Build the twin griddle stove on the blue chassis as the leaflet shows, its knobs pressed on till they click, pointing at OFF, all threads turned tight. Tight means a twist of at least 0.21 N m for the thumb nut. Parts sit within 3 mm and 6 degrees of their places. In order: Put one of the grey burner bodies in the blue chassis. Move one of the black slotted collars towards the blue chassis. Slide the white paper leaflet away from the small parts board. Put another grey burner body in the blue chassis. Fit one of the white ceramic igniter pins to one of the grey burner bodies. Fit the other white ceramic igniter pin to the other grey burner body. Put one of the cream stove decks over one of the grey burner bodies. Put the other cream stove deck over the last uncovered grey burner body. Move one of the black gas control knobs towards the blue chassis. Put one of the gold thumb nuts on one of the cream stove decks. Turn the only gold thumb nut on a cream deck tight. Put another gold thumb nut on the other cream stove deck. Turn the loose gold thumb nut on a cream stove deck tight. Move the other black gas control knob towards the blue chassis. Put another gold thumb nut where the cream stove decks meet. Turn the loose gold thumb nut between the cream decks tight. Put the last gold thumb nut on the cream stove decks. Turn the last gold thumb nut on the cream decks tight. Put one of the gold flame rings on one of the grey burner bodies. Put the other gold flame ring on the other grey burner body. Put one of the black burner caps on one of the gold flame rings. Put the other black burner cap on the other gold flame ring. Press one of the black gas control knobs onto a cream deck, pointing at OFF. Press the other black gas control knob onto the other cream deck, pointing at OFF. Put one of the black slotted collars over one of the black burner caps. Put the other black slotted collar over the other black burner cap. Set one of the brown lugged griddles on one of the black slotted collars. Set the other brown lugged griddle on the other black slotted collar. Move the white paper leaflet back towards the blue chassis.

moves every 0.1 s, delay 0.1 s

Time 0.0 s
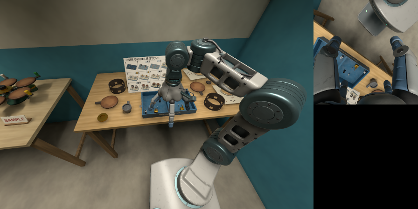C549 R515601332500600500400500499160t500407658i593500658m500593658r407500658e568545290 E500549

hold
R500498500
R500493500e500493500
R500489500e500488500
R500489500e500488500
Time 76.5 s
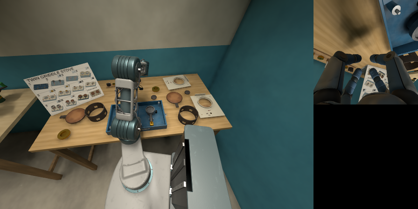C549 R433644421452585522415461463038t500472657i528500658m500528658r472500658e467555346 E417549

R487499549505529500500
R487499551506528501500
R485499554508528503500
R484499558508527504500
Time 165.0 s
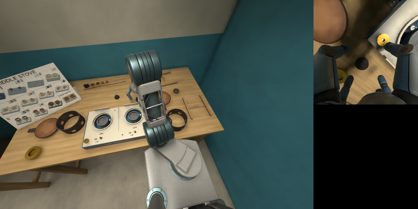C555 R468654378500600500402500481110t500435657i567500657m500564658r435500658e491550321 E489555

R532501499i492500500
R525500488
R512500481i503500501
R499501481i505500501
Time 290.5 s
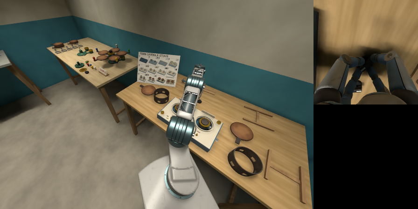C548 R579669434500600500591500540015t500484658i530500658m500518657r473500658e552590368 E481548

Rt500513492i474500489m500480488r527500488
Rt500516490i468500483m500475484r532500482
Ri468500483m500478486
R500497500t500513492
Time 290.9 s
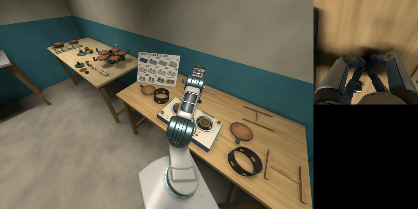C548 R579669434500600500591500540007t500487655i528500657m500513654r476500657e552590368 E481548

R499487499500498500500
R498474497500494500500m500479487
R492460489500487500500
R484454479500480500500
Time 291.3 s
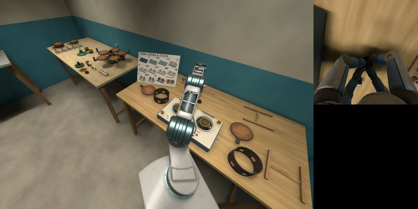C548 R577659432499600500587500549007t500487655i528500657m500513654r476500657e550583366 E481548

R474459466500473500500e469454470
R467469457500467500500e464454464
R465481455499462500500
R468490456499460500500
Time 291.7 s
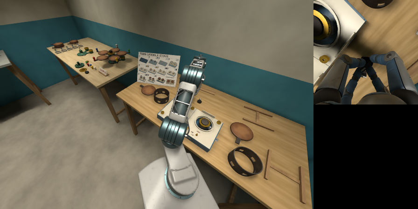C548 R565646416500600501557499582007t500487655i528500657m500513654r476500657e537564352 E481548

R471496459499460500500
R471497461499460500500
R472498463499460499500
R472498462499460499500
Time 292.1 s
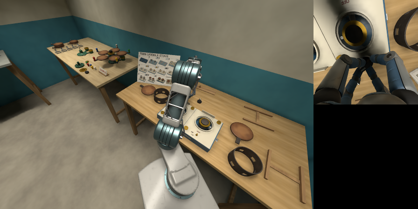C548 R553644400500600501502499600007t500487655i528500657m500513654r476500657e526554337 E481548

R470498460499461500500
R468498457499461500500
R464499453499463500500
R462501450498466500500
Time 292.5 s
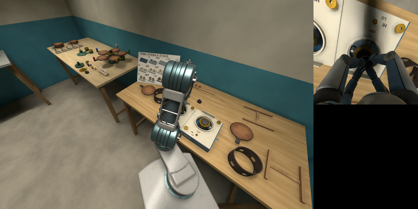C548 R542644384500600501454499589007t500487655i528500657m500513654r476500657e518549326 E481548

R464504452498472500500t500512494i467500483m500480488r532500482
R470508458499480500500
R480514472499488500500
R488517484499493500500
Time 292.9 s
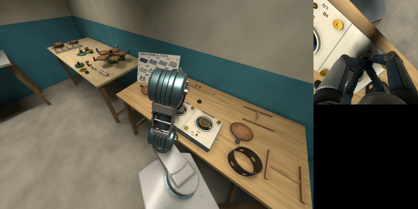C548 R528647365500600500425500566007t500487655i528500657m500513655r476500657e507545306 E481548

R495512494
hold
R500500500
hold
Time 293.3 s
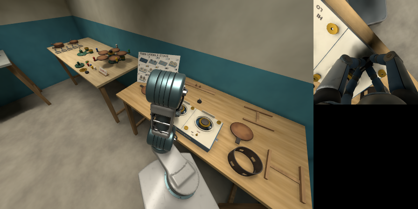C548 R526650363500600500423500564007t500487655i528500657m500513655r476500657e507545306 E481548

hold
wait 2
R501501501
R502502502500500501500
R502503502
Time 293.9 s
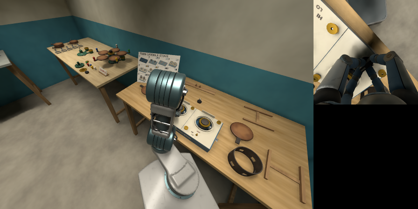C548 R526651363500600500423500564007t500487655i528500657m500513655r476500657e507545307 E481548

R501504501
R500504500
R500505499
R500505500
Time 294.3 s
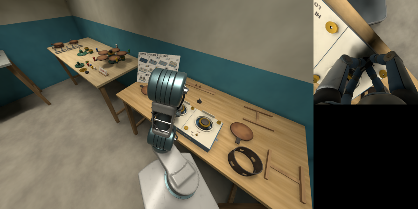C548 R527652364499600500423500564007t500487655i528500657m500513655r476500657e508545308 E481548

R500500500
R500496500i467499482m500481488r532499481
hold
hold
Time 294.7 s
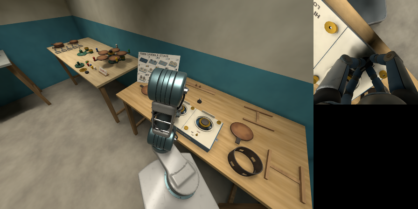C548 R527652363499600500423500564007t500487655i528500657m500513655r476500657e508545308 E481548

hold
hold
R500498500
R500496500
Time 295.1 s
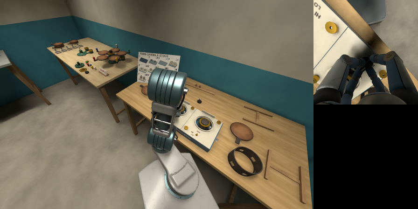C548 R527652363499600500423500564007t500487655i528500657m500513655r476500657e508545308 E481548

R500496500501500499500
hold
hold
hold
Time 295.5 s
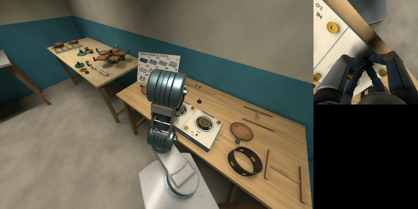C548 R527651364500600501423500564007t500487655i528500657m500513655r476500657e507545307 E481548

Rt500511494i467499482m500482489r533499481
hold
R500501499i467499481r533499481
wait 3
R500502500i467499481r533499480
R500504500500499500500
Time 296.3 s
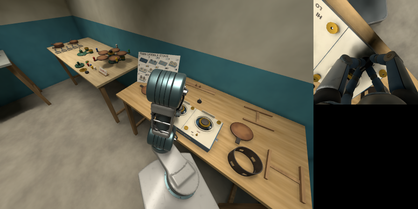C548 R527651363500600501423500564007t500487655i528500657m500513655r476500657e507545307 E481548

R500505501
R500505501i467499481r533499480
R500506500i467499481r533499480
R500506500i467499481r533499480
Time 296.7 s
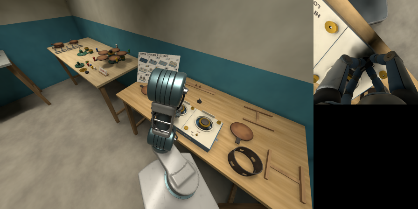C548 R527653363500600500423500563007t500487655i528500657m500513655r476500657e508545309 E481548

R500505500i467499481r533499480
R500505500i466499481r533499480
R500504500i466499481r533499480
Ri466499481r533499480
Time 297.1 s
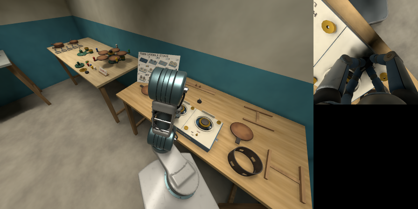C548 R527655363500600501423500563007t500487655i528500657m500513655r476500657e508545310 E481548

R500499500i466499481m500482490r533499480
Ri466499481r533499480
Ri466499481r533499480
Ri466499481r533499480
